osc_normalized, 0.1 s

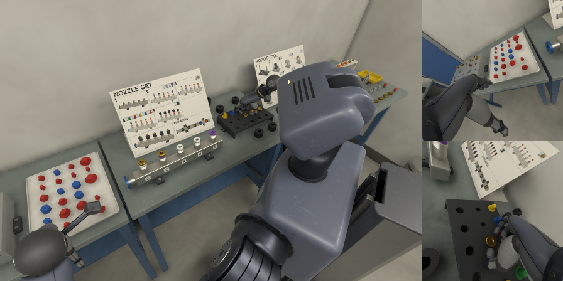R 419 -513 45, 0 0 -100, 94 34 0, 22, tips 16 21 107, 17 72 108, 7 43 74, -10 40 66, -21 39 59. L 471 389 168, 0 0 -100, -100 0 0, 96, tips 15 12 123, 21 -106 124, 4 -106 125, -13 -107 122, -28 -104 102. Base. Camera 56 359 761, 39 -60 -70, -83 -56 1

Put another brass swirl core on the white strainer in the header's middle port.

[0.000, 0.000, -0.018, 0.000, 0.000, 0.000, 0.54, 0.000, 0.000, 0.000, 0.000, 0.000, 0.000, 0.000, 0.000, 0.000, 0.000, 0.000, 0.000, 0.000, 0.000, 0.000, 0.000, 0.000, 0.000, 0.000, 0.000, 0.000, -1.00, 0.000, 0.000, 0.000, 0.000, 0.000, 0.000, 0.000, 0.000, 0.000, 0.000, 0.000, 0.000, 0.000, 0.000, 0.000, 0.000, 0.000, 0.000]
